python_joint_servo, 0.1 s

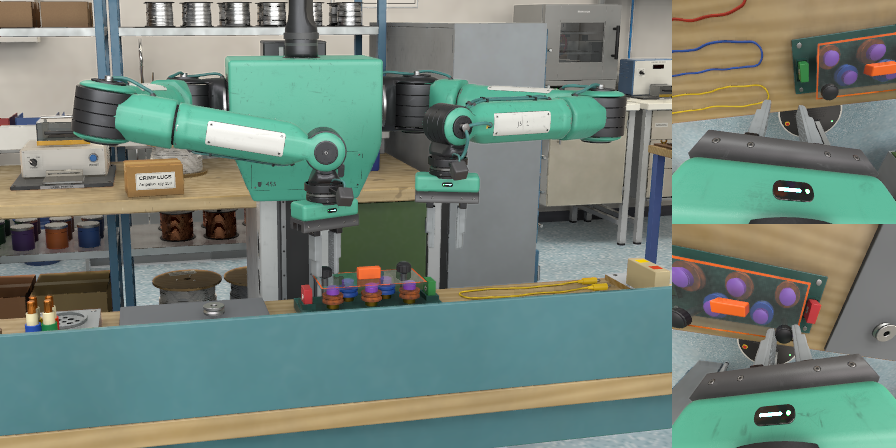R joints 95 21 -101 108 -88 80 -117, 501 -13 76, 1 0 -100, 40 -92 0, 24. L joints 90 51 -89 122 90 -91 56, 484 207 111, 0 -1 -100, -24 -97 1, 39. Torso joints 639. Base. Camera 1965 -223 500, -96 15 -23, 16 99 0
right.servo_j([1.666, 0.371, -1.763, 1.884, -1.544, 1.390, -2.050])
right.gripper.move(0.024)
left.servo_j([1.564, 0.893, -1.552, 2.125, 1.574, -1.580, 0.986])
left.gripper.move(0.039)
torso.move(0.639)
base.move(0.000, 0.000, 0.000)

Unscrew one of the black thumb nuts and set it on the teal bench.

right.servo_j([1.667, 0.369, -1.770, 1.886, -1.535, 1.392, -2.548])
right.gripper.move(0.001)
left.servo_j([1.561, 0.893, -1.554, 2.126, 1.569, -1.577, 0.988])
torso.move(0.641)
